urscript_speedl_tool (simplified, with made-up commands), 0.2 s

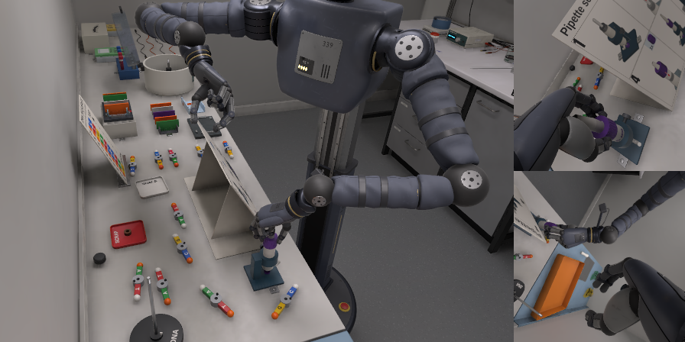R -91 456 843, -24 58 -78, 97 20 -15, 37, tips 15 20 124, 24 72 126, 6 73 125, -10 40 66, -22 39 60. L 80 755 785, 1 100 0, 95 -1 -30, 28, tips 14 -26 124, 25 -68 125, 6 -69 125, -10 -41 57, -22 -41 52. Base. Camera 902, 3 57 82, 100 -6 0

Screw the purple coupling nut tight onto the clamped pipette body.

right: speedl(in_tool([0.000, 0.000, 0.000, 0.00, 0.00, 0.00]), a=5)
right: rq_move(157)
right: set_thumb([0.000, 0.000, 0.000])
right: set_index([0.000, 0.000, 0.000])
right: set_middle([0.000, 0.000, 0.000])
right: set_ring([0.000, 0.000, 0.000])
right: set_little([0.000, 0.000, 0.000])
left: speedl(in_tool([-0.002, 0.002, -0.001, 0.01, -0.02, 1.65]), a=5)
left: rq_move(222)
left: set_thumb([0.000, 0.004, 0.005])
left: set_index([-0.001, -0.005, 0.000])
left: set_middle([0.000, 0.000, 0.000])
left: set_ring([-0.005, -0.002, 0.000])
left: set_little([0.000, 0.000, 0.000])
set_base([0.000, 0.000, 0.00])
